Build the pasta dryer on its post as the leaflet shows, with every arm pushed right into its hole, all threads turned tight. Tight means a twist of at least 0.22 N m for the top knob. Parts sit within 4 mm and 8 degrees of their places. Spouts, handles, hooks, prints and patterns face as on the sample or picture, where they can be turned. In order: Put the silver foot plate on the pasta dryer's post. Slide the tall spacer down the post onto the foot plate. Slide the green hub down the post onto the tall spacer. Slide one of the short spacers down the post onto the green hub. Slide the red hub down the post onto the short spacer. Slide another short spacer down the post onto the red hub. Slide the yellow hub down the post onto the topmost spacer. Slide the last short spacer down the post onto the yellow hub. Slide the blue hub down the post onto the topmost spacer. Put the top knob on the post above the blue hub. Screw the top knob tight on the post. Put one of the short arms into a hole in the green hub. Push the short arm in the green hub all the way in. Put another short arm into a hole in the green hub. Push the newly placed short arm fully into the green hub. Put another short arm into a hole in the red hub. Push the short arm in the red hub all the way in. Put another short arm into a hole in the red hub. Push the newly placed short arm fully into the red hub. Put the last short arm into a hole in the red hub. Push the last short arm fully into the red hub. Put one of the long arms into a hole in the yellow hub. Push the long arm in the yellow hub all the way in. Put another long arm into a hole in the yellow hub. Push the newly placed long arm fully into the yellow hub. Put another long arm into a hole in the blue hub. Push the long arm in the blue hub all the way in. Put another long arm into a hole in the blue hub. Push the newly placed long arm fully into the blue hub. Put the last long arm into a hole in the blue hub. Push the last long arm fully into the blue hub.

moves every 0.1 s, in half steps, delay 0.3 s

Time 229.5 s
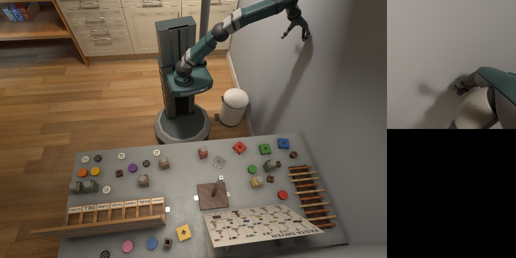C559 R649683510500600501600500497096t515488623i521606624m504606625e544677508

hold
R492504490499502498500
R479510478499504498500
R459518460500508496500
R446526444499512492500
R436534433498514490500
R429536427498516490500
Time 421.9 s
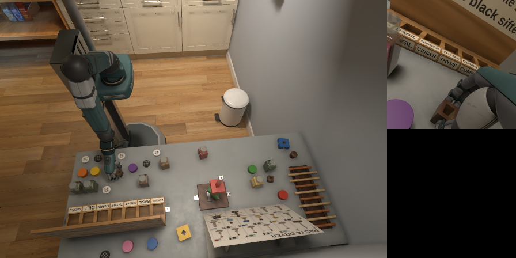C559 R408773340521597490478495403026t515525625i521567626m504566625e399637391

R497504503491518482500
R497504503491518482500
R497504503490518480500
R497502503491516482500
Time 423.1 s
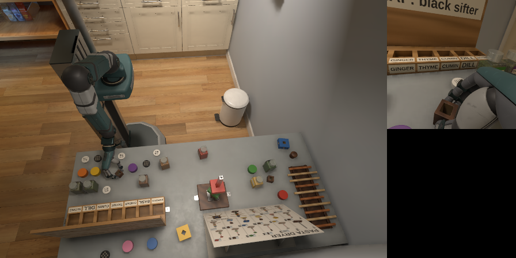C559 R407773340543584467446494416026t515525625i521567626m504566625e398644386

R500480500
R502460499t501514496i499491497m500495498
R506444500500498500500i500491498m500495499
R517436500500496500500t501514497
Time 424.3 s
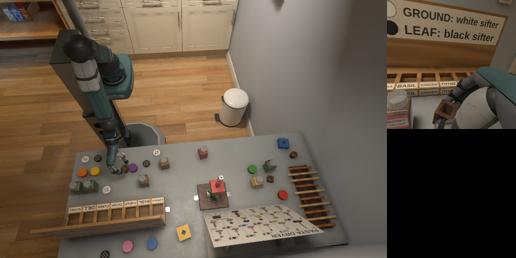C559 R423749338547584473457495410025t516526624i521566625m504565626e404624405

R596440472499482498500
R594442472499484498500
R596442472500484500500
R596442472500484500500
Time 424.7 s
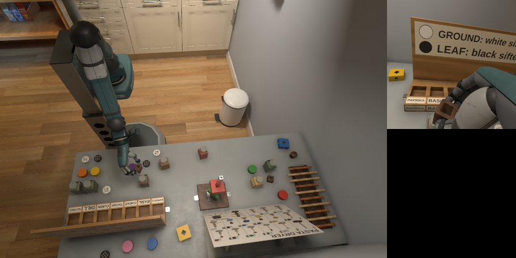C559 R442737334550584480470495405025t516526624i521566625m504565626e409619413

R594442472500486500500
R594442472499486498500
R594442472499486498500
R594442472500486500500
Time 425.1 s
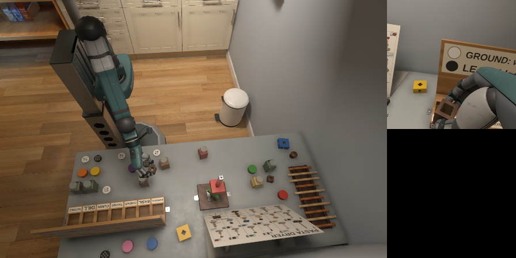C559 R462725328552584486481495402025t516526624i521566625m504565626e414617417

R594440472500488500500
R594440472499488498500
R594442472499490498500
R594442472499490498500
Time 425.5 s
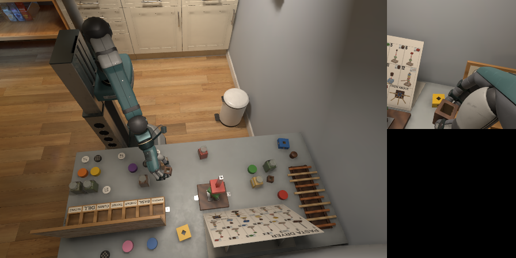C559 R480713322553584491491495401025t516526624i521566625m504565626e419619417

R592442473499490498500
R591444474497490499500
R583448477498492501500
R571456479500494500500
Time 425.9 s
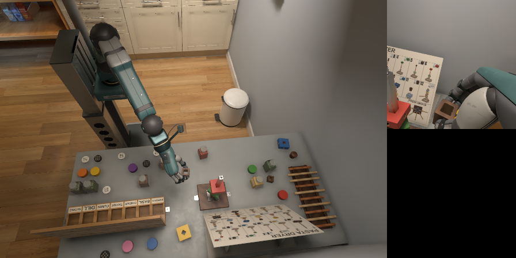C559 R500701316554584495499495400025t516526624i521566625m504565626e425623415

R557464482499494498500
R544472487
R526482494
R510492498t500514497
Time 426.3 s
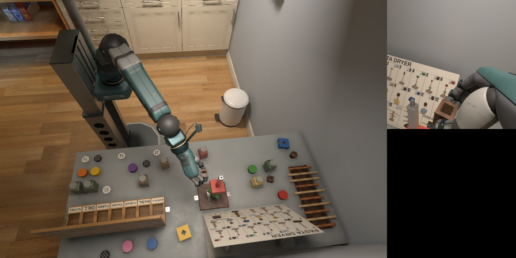C559 R517690311553584499505495400025t516526624i521566625m504565626e432630410

hold
hold
R520500503499496503500
R540502504500490506500
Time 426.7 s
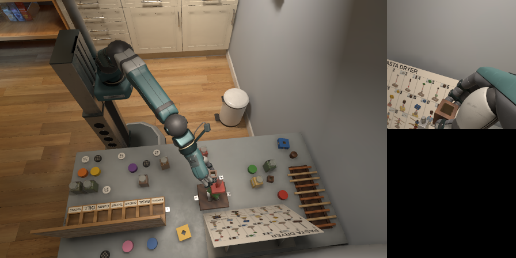C559 R523686310554584499506495400025t516526624i521566625m504565626e436634408

R551506504501488508500
R546510504500490506500
R531514503500494504500
R514522503
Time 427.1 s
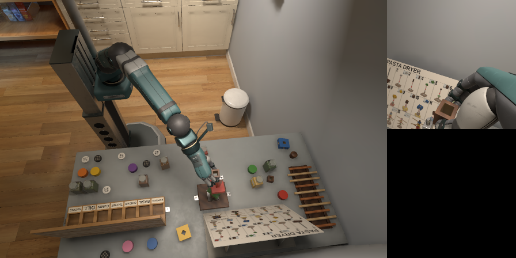C559 R526686310553585501510495401025t515526624i521566625m504566626e438637407

R503526501
R500524500
R500516500500500500500
hold
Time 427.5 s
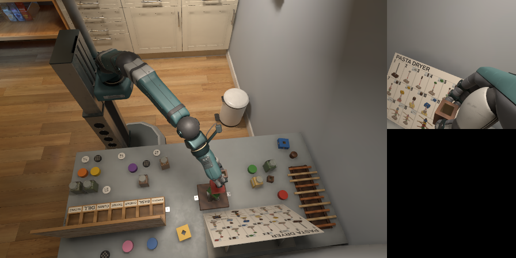C559 R533690311549587503515496401025t515526624i521566625m504566626e442643404

hold
hold
R498502501
R500506500
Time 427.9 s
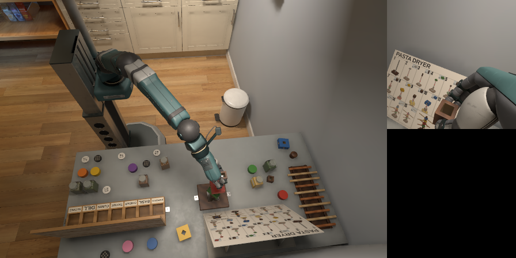C559 R533693311549587503515495401025t515526624i521566625m504566626e443644404

R500508500
R500510500
R498510501
R498510501
R500510500
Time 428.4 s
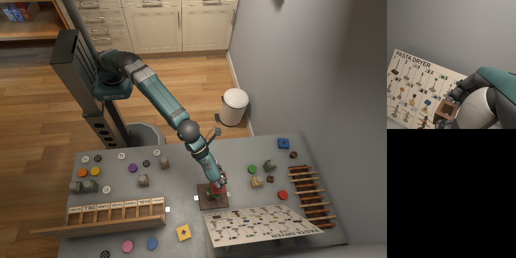C559 R533694311549587503515495401025t515526624i521566625m504566626e443644404

R502510499
R500506500
R500504500
hold
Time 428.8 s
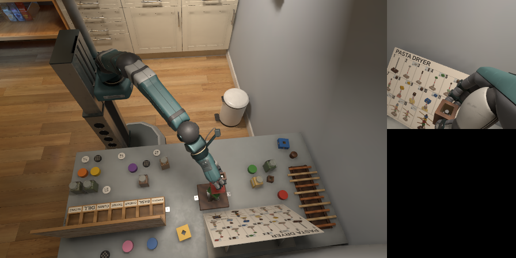C559 R533696311549587503515495401025t515526625i521566625m504566626e443644404

hold
hold
R500516500
R500536500
R500558500
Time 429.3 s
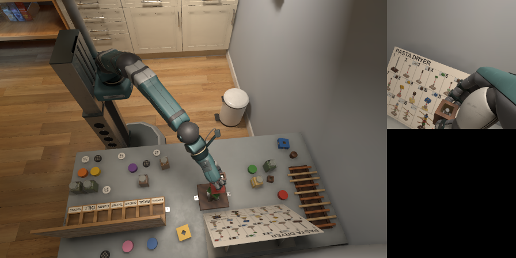C559 R533697311549587503515495401025t515526625i521566625m504565626e443644404

R500568500
R500572500
R500568500
R500554500
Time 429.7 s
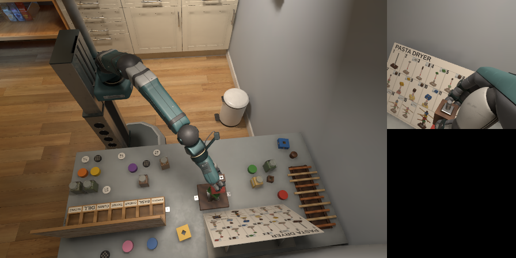C559 R533704311549587503515496401025t515526625i521566625m504565626e443645403

R500538500
R500524500
R500518500
R500518500
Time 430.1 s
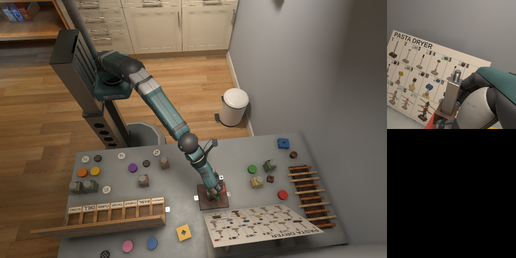C559 R533717311549587503515495401025t515525625i521566625m504565626e445649401

R500516500
R500510500
hold
hold
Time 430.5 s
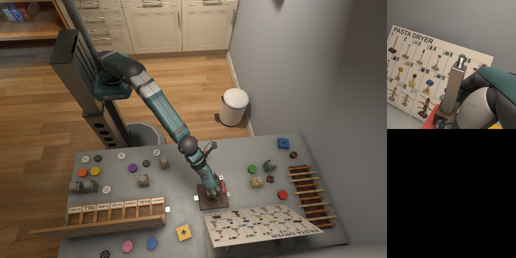C559 R533722311549587503515495401025t515525625i521566625m504565626e445651401

Rt501507499i500496499m500497499
Rt500499500i500499500m500499500
Rt500498500i500502500m500502500
Rt500496500i500504500m500505500
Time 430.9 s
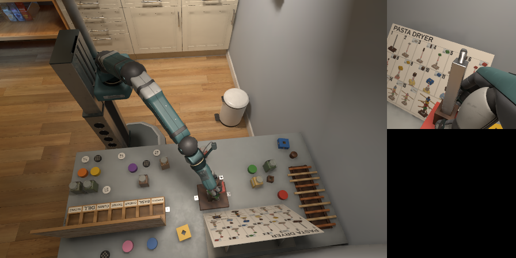C559 R533723311549587503515495401025t515525625i521566625m504565626e445652401

Rt500493500i500509500m500511500
Rt500494500m500508500
Rt500498500i500505500
Ri500501500
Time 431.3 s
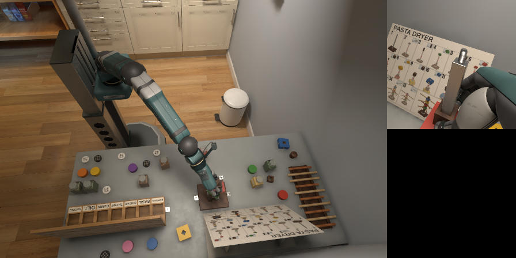C559 R533723311549587503515495401032t515522625i521569625m504569626e445652401

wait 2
R494490500
R485472499500502500500
R471458498500504500500
R456454498500504500500
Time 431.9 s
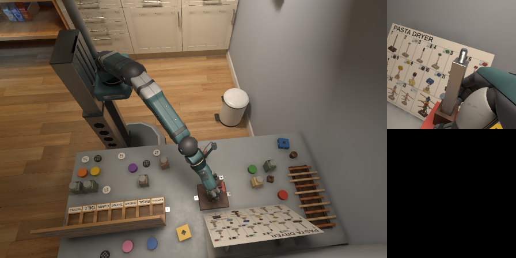C559 R533723311549587503515495401041t515519625i521575626m504575626e445652401

R446460506500506500500
R442466516
R437478537500504500500
R433492560
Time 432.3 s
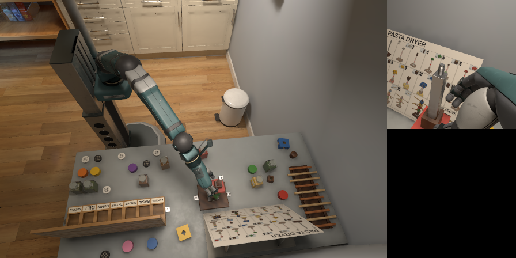C559 R526715310549587502512495401041t515519625i521575626m504575626e442645402

R431502578
R429506587
R427506588503500501500
R427506588
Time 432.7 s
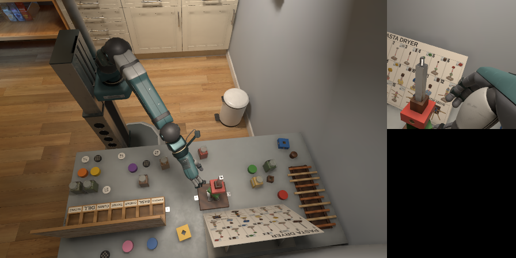C559 R515711317550587500510495401041t515519625i521575626m504575626e434632409

R427504588503500501500
R428506590501500502500
R431506587
R435506581503502501500
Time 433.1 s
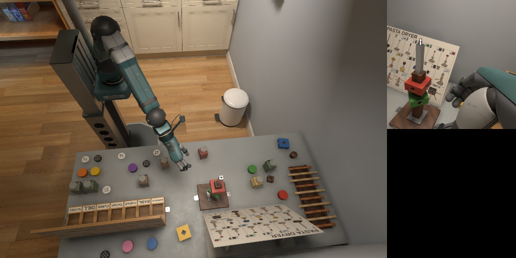C559 R498712337550587500509495401041t515519625i521575626m504575626e425619421

R444504567
R459504550
R477502530
R490502512
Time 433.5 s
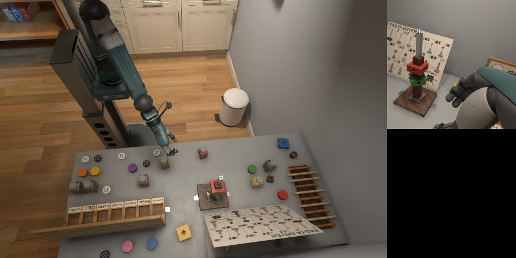C559 R484713354550587500508495400041t515519625i521575626m504575626e415611433

R499500503
hold
hold
B502500500
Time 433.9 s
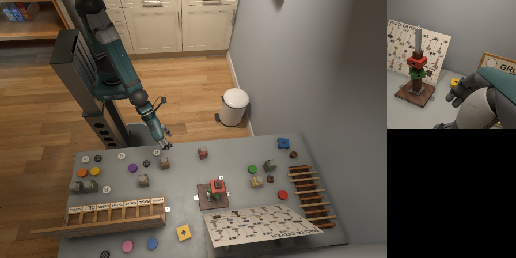C559 R479714360549587500507495400041t515519625i521575626m504575626e411608438

B507500500
B514500500
B522500500
B530500500
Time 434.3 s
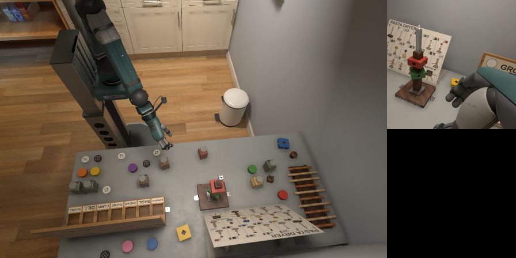C559 R479713360549587500508496400041t515519625i521575626m504575626e411608438

B537500500
B544500500
B550500500
B556500500
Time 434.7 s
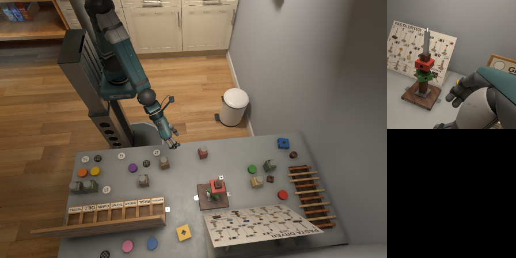C559 R489713361549587500508496400041t515519625i521575626m504575626e420608439

B561500500
B565500500
B569500500
B572500500
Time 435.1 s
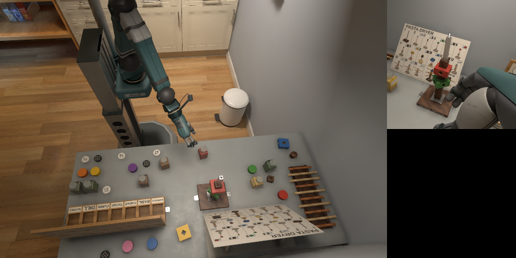C559 R510714363549587500508496400041t515519625i521575626m504575626e439608441

B575500500
B576500500
B577500500
B576500500
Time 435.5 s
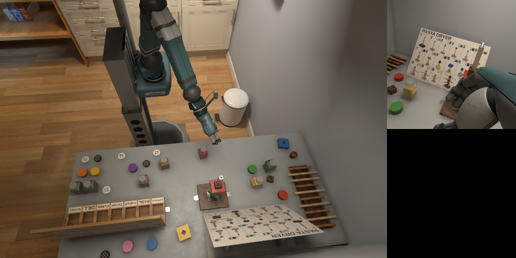C559 R539714367549587500508496400041t515519625i521575626m504575626e467608445

B575500500
B574500500
B572500500
B568500500
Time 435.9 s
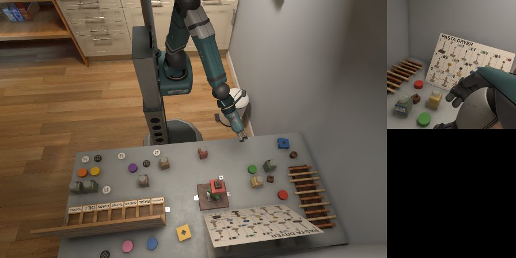C559 R570714371549587500508496400041t515519625i521575626m504575626e498608449

B563500500
B558500500
B553500500
B547500500
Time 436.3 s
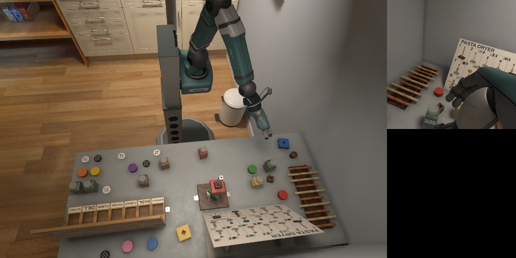C559 R599714375549587500508496400041t515519625i521575626m504575626e527608453

B541500500
B534500500
B526500500
B518500500
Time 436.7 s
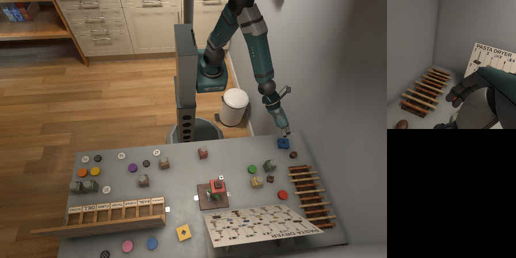C559 R620714377549587500508496400041t515519625i521575626m504575626e549608455

B511500500
B504500499
B500500495
B499500488
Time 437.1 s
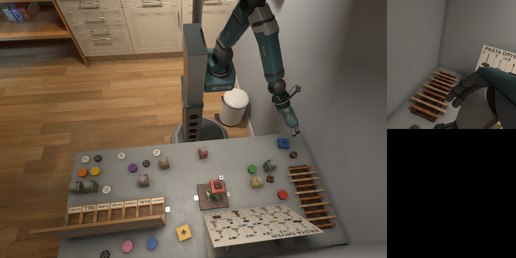C559 R629714378549587500508496400041t515519625i521575626m504575626e561608457

B500500480
B500500473
R500500500 B500500467
R497500499 B500500460
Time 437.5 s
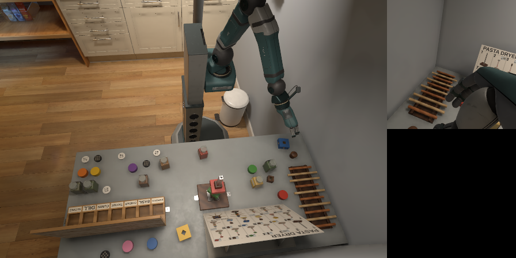C559 R627713376549587499506496400041t515519625i521575626m504575626e562608457

R497500499 B500500453
B500500447
B500500441
B500500436
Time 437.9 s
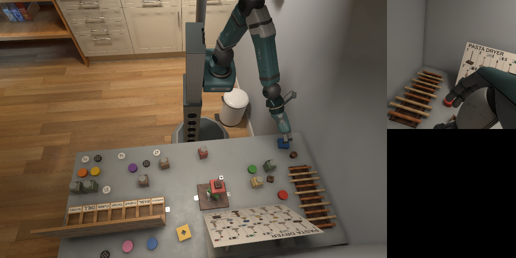C559 R617714367549587494495496400041t515519625i521575626m504575626e560608454

B500500431
R499500498 B500500427
R497500499 B500500422
B500500419
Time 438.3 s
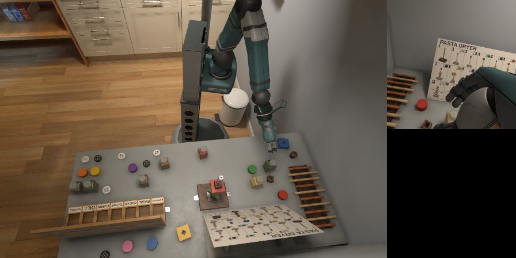C559 R597714354547587486478496402041t515519625i521575626m504575626e556608450

B500500416
B500500414
R500500500500500500500 B500500412
B500500411
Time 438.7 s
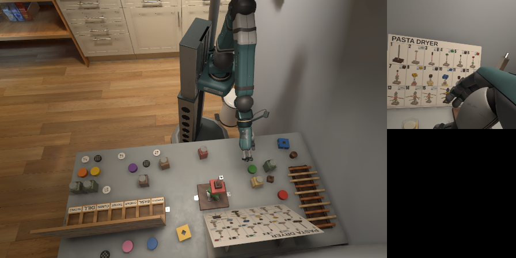C559 R568714343543587476457496410041t515519625i521575626m504575626e549608445

B500500410
B500500410
B500500410
B500500412
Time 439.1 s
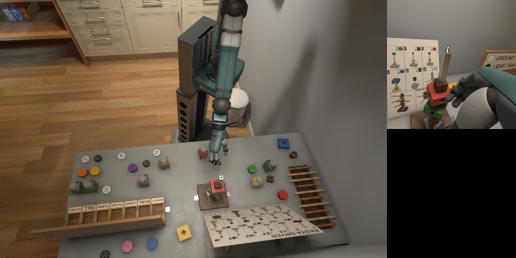C559 R534714338535587466436496423041t515519625i521575626m504575626e541608442

B500500413
B500500416
B500500419
B500500423
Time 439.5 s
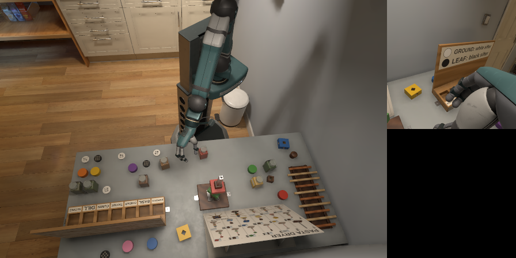C559 R499714342525587458419496442041t515519625i521575626m504575626e532608440

B500500427
B500500432
B500500437
B500500442
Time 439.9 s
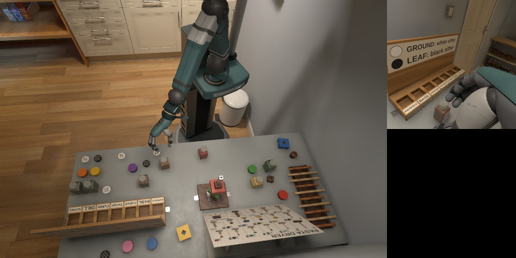C559 R469714353515587453408496462041t515519625i521575626m504575626e524608441

R500500500 B500500447
B500500453
B500500460
B500500468
